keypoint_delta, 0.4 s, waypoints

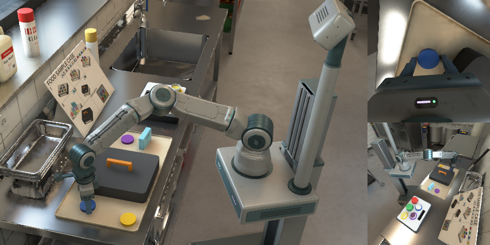R -302 1195 1134, 0 100 -1, -31 1 95, 67. Base. Camera 1217, 2 58 81, 100 -4 0

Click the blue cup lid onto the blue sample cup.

R501504499486500541510498465 B500500500
